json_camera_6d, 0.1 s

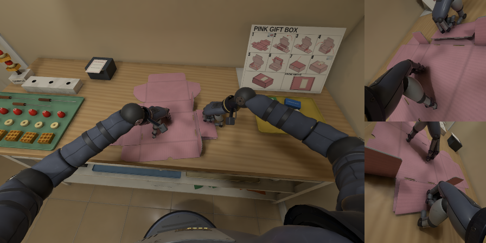R 128 11 740, 4 60 80, -90 -32 30, 5, tips 15 19 107, 20 35 72, 6 43 74, -10 40 66, -22 39 60. L -90 21 712, 1 57 82, -50 71 -49, 96, tips 14 10 123, 21 -100 126, 4 -105 124, -13 -102 122, -28 -101 104. Base. Head -8 54. Camera 602, 0 -59 -81
{"right": {"position": [0.128, 0.011, 0.740], "rotation": [-0.436, 0.730, -0.527, -0.899, -0.324, 0.295], "gripper": 0.005, "thumb": [0.015, 0.019, 0.107], "index": [0.020, 0.035, 0.072], "middle": [0.006, 0.043, 0.074], "ring": [-0.010, 0.040, 0.066], "little": [-0.022, 0.039, 0.060]}, "left": {"position": [-0.090, 0.021, 0.712], "rotation": [0.864, 0.411, -0.292, -0.504, 0.710, -0.491], "gripper": 0.096, "thumb": [0.014, 0.010, 0.123], "index": [0.021, -0.100, 0.126], "middle": [0.004, -0.105, 0.124], "ring": [-0.013, -0.102, 0.122], "little": [-0.028, -0.101, 0.104]}, "base": [0.000, 0.000, 0.000], "head": [-0.140, 0.944]}

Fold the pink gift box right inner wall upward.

{"right": {"position": [0.123, 0.002, 0.731], "rotation": [-0.435, 0.728, -0.529, -0.899, -0.322, 0.296], "gripper": 0.005, "thumb": [0.016, 0.019, 0.106], "index": [0.020, 0.035, 0.072], "middle": [0.006, 0.043, 0.074], "ring": [-0.010, 0.040, 0.066], "little": [-0.021, 0.039, 0.060]}, "left": {"position": [-0.093, 0.034, 0.724], "rotation": [0.864, 0.406, -0.297, -0.503, 0.688, -0.523], "gripper": 0.083, "thumb": [0.015, 0.007, 0.124], "index": [0.021, -0.100, 0.126], "middle": [0.004, -0.101, 0.126], "ring": [-0.013, -0.102, 0.122], "little": [-0.028, -0.101, 0.104]}, "base": [0.000, 0.000, 0.000], "head": [-0.141, 0.943]}
